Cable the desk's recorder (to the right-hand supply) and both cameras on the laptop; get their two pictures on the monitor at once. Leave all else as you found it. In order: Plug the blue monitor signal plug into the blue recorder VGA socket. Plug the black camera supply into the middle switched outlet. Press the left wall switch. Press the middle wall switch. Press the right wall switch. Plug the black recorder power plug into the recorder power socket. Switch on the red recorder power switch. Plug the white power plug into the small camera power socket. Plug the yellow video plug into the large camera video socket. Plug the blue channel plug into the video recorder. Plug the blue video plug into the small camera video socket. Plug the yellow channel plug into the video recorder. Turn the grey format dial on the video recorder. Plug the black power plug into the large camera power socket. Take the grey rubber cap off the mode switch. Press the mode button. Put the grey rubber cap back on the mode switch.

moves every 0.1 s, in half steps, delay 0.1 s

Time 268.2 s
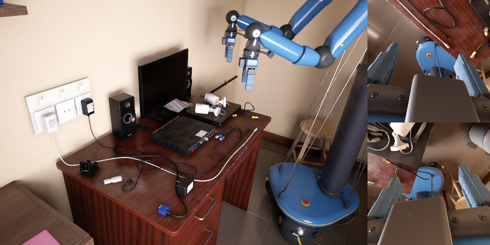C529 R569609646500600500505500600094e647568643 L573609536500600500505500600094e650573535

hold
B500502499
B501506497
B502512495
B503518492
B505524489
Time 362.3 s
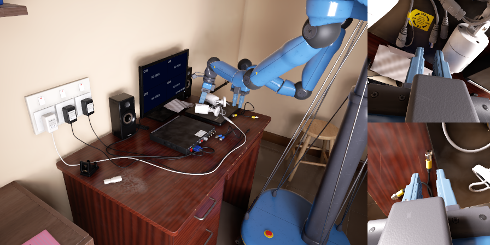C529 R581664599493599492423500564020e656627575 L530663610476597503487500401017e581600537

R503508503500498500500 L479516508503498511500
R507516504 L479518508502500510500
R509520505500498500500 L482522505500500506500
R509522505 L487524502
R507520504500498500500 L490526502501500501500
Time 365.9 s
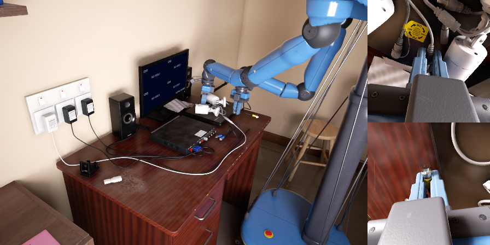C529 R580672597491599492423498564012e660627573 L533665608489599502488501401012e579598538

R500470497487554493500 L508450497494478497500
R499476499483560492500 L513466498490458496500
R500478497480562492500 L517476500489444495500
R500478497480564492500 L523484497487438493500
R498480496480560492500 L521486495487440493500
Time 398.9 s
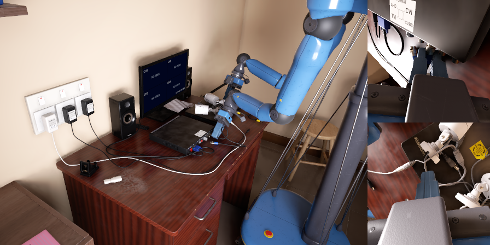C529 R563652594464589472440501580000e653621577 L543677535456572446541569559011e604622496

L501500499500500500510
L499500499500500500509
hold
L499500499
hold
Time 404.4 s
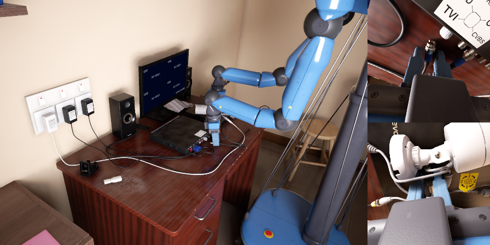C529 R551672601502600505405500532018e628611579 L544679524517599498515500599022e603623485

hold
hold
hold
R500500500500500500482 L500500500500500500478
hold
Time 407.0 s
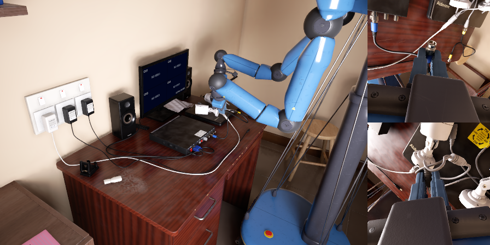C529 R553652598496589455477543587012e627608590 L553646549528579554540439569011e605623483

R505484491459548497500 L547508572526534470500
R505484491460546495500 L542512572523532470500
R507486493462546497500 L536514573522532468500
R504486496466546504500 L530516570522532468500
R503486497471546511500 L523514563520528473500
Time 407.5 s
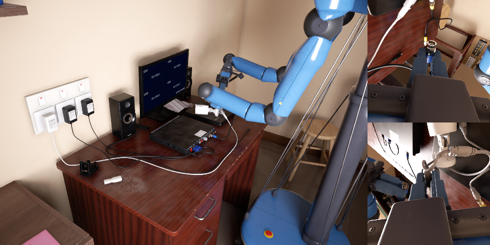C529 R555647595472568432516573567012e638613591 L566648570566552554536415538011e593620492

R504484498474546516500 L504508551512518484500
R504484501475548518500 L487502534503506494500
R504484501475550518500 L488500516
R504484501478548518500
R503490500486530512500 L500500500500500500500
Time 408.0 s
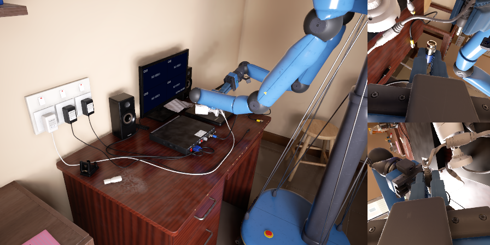C529 R555643596434544440529590534012e657621581 L566650582580537548528407525011e581614504

R500496500496510504500
R499500501
hold
hold
R498510496 L501498499
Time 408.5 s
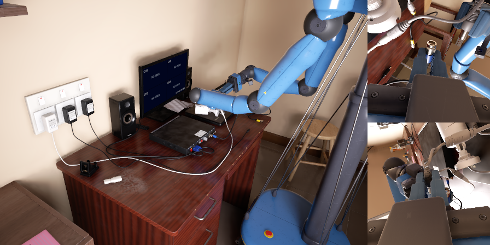C529 R556642596424537447528593524012e663623577 L566651582580537548528407525011e580614505

R496522493
R493526493
R493526493
R493526493
R494522494
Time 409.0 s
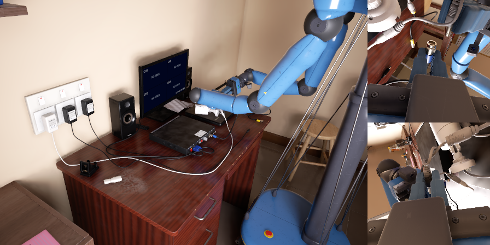C529 R554647594424537447528593525012e662622577 L566650582580537548528407525011e580614504

R501512493
R505504491
hold
hold
hold
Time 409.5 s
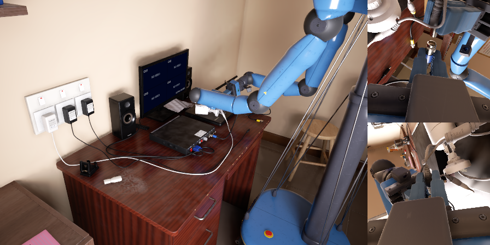C529 R554651592424537447528593525012e662623576 L566650582580537548528407525011e580614505

L500500503
L502502504
L500502506
L497500506
hold
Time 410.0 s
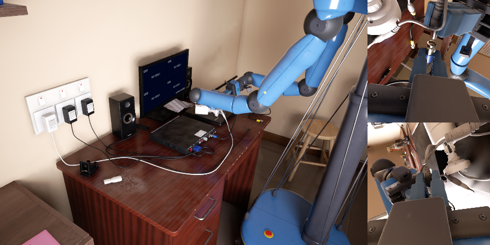C529 R554651593424537447528593525012e662623576 L566651582580537548528407525011e580614505

hold
hold
hold
hold
hold
L503498500
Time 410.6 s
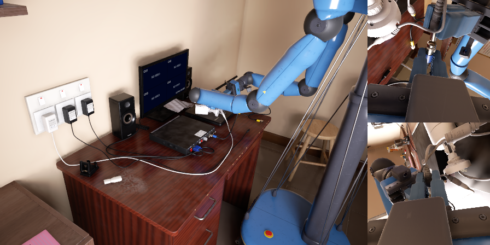C529 R554651593424537447528593525012e662623576 L566651583580537548528407525011e580613505

hold
hold
L500500500
hold
L497500500
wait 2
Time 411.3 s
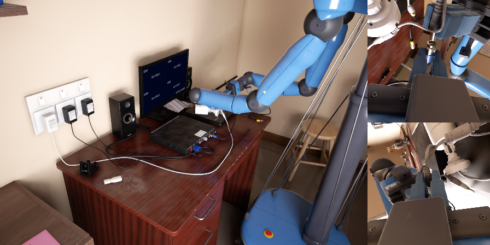C529 R554651593424537447528593525012e662623576 L566651583580537548528407525011e580613505

hold
L497500503
L496500504
L496498504
L499500504
L499500504
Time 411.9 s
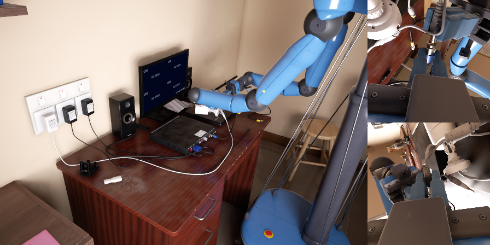C529 R554651593424537447528593525012e662623576 L565651583580537548528407525011e579613506

L497498503
L496498504
L494500506
hold
L499500501
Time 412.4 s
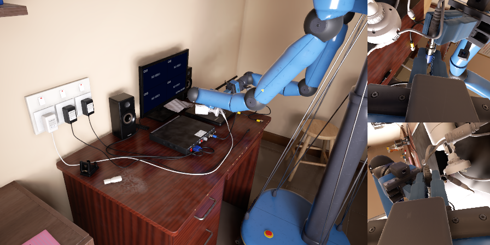C529 R554651593424537447528593525012e662623576 L564651585580537547528407524011e577612507

hold
hold
L495500509
L489500514
L492498512
R503500494500498497500 L496500507499498504500
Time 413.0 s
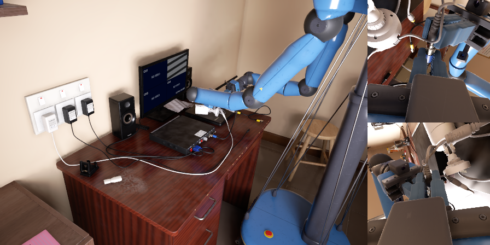C529 R554651593423538448528593525012e662623576 L563651586580536547528407524011e576610509

R505500491508496488500 L497500503490498513500
R505500491518496478500 L499500501481498523500
R505500491520496473500 L497500503477498527500
R506500494522496471500 L496500504477500527500
R504502496522496471500 L496500504478500529500
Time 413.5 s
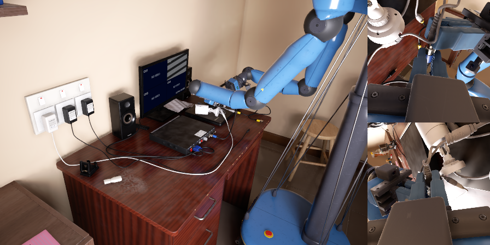C529 R554651593430554453540584536012e661622576 L563651586574553541540416536011e579612509

R504502496522496471500 L496500504478500529500
R506502494522498471500 L497500503477500527500
R506502494519498474500 L497498503479500525500
R503500494511498483500 L497498503489500517500
R503500494
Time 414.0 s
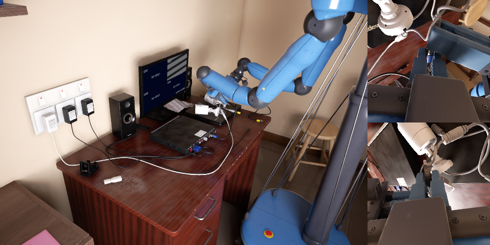C529 R554651593447579468559561553012e655621577 L562651586558578526559439552011e582612512

hold
hold
L504498496
L511498488
L511500491500500500500
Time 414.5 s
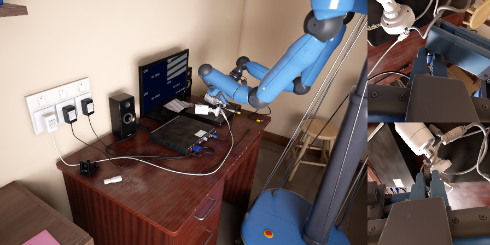C529 R554651593449580469560559554012e654621577 L562651585555580525561441553011e583612512

hold
hold
hold
hold
L504498496
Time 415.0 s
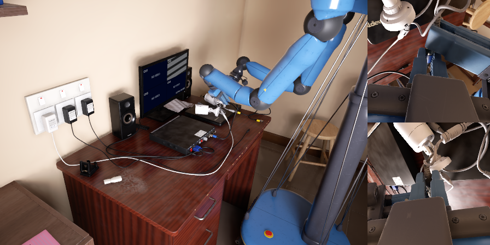C529 R555651592450580468560559554012e654621577 L563651585555580525561442554011e584613511

hold
hold
hold
R497502503501500501510 L503500500
L500500503
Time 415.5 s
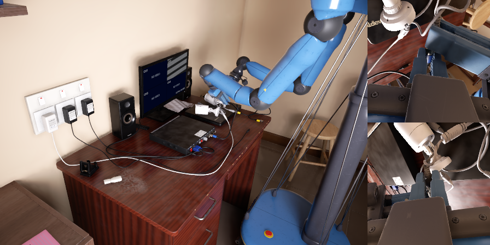C529 R555651592450580468560559554012e654621577 L563651585555580525561442554011e584613511

hold
R501496501
R512480508500502503500 L500498500
R523466514502502504526
R529464513503500506500
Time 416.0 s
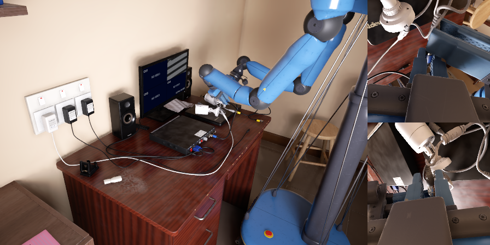C529 R555650593449580469560559554022e655621577 L563651585555580524561441553011e583613511

R530472509504492507500
R535488500511466505500
R541502492523438505500
R542510490528428505500
R545518487531426505500
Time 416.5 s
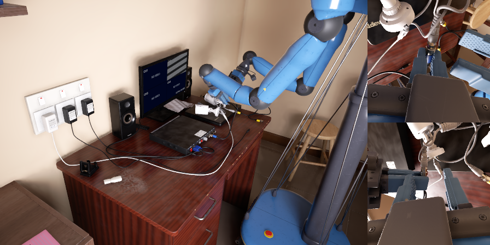C529 R565644595452580464540556572048e658622577 L563651585555580525561441553011e583613511

R548520487534426505500
R548520490538424503500
R548518493544422506500
R545518493544420509500
R544518495544416509500
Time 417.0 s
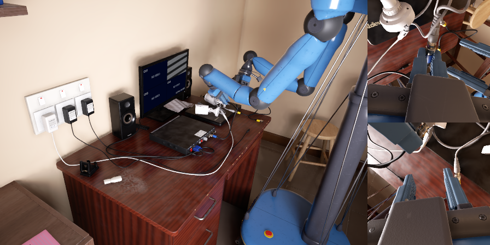C529 R578649592474591468474525593048e660622575 L563651585555580524561441553011e583613511

R544518495545414507500
R545518496544412503500
R545518496542412499500
R544518495537412496500
R542516493531412494500
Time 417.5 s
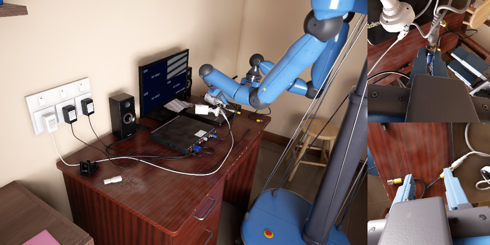C529 R590655591486599493411491546048e669623569 L563651585555580524561441553011e583613511

R544516492522412491500
R545516490514412488500
R544516489505412489500
R544516489503414489500
R544518489498414490500
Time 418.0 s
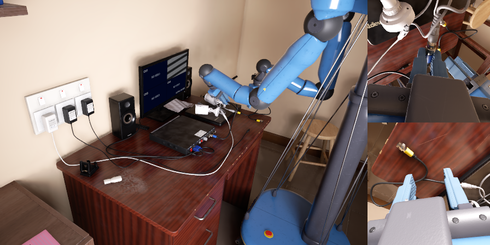C529 R602659588495600503408496462048e680623566 L563651585555580524561441553011e583613511

R541516486494420492500
R524508492497452494500
R508502497499484499500
hold
hold
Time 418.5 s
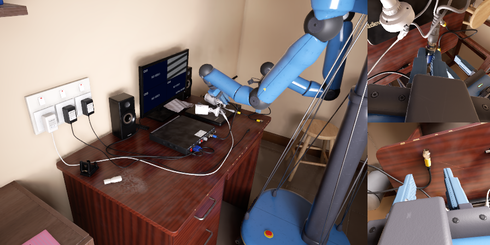C529 R611662586500600500442500419048e685623565 L563651585555580524561441553011e583613511

hold
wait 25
L503504500500502503500
L516520501489510517500
L528536499477516533500
L535544498471520542500
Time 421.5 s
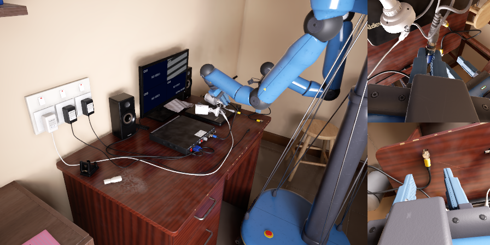C529 R610662586500600500441500419048e685623565 L564653585551583520566447553011e585613512

L535544498471522542500
L532542498470522540500
L528538499471520539500
L521534501482514527500
L513530501491508516500
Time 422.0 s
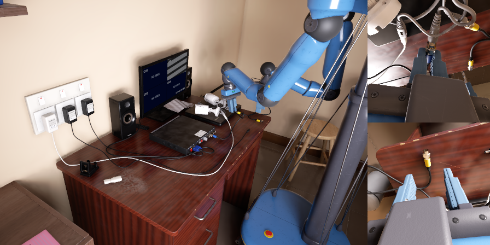C529 R611662586500600500441500419048e685623565 L573665585516598487588492546011e595612519

L506526500
L500522500499500501510
L499514499
L500504500
hold
